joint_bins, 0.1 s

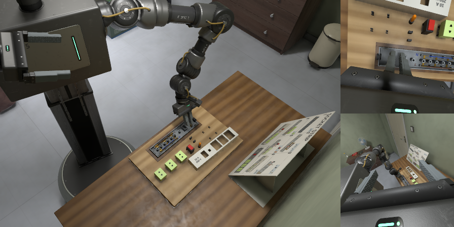R joints 103 32 -48 143 -50 -1 -37, 309 23 692, 7 95 -29, 99 -10 -8, 110. L joints 40 79 -118 121 16 -46 -85, 271 460 72, 41 8 -91, 19 -98 0, 12. Torso joints 885. Camera 862 21 1157, -51 29 -81, 45 89 3

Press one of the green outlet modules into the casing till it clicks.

128 128 128 129 128 128 128 255 141 126 123 126 115 137 116 120 128
